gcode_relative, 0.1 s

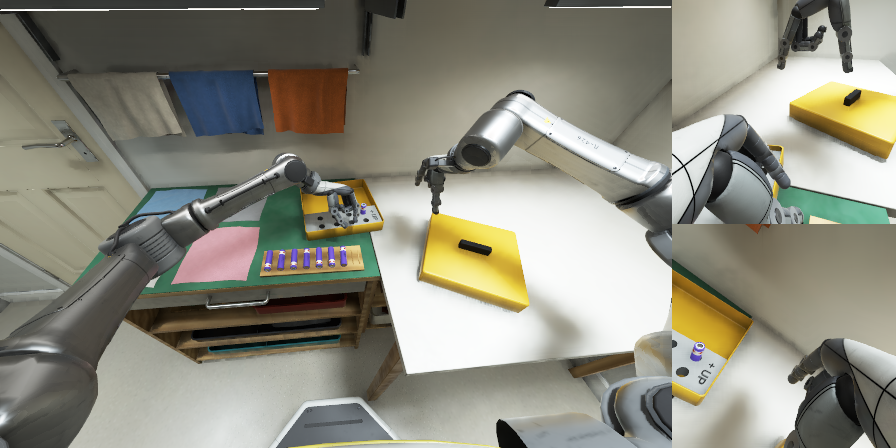R 613 -285 177, 0 0 -100, 100 0 0, 74, tips 9 -10 133, 17 112 134, 7 47 80, -11 44 71. L 609 -78 93, -46 -32 -83, -53 85 -3, 11, tips 15 -31 134, 16 -69 135, 7 -47 80, -11 -43 71. Base. Head -4 45. Camera 137 -7 564, 70 -4 -71, -6 -100 0

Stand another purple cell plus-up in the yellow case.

T1 G91 G1 X0.0 Y0.0 Z0.0 A0.0 B0.0 C0.0 S73.5
T2 G91 G1 X-5.6 Y3.3 Z-4.3 A0.0 B-0.4 C-3.9 S11.0
